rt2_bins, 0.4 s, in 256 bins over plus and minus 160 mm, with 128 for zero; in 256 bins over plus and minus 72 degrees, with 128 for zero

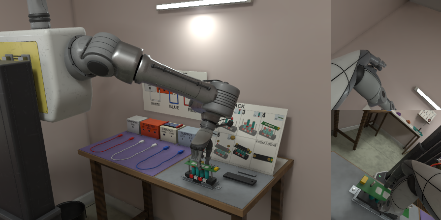R 473 -353 85, 1 -2 -100, -99 11 -1, 21, tips 14 25 134, 16 77 136, 7 47 74, -11 44 65. L 515 351 608, 81 -56 17, -47 -80 -36, 104, tips 9 10 133, 25 -112 135, 7 -113 135, -11 -113 131. Base. Camera -581 -920 662, 79 56 -27, 56 -82 -6

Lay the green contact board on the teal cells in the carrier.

0 128 128 128 128 128 128 202 128 123 128 127 133 129 128 128 128 128 128 128 128 128 128 128 128 128 0 128 128 128 128 128 128 128 128 128 128 128 128 128 128 128
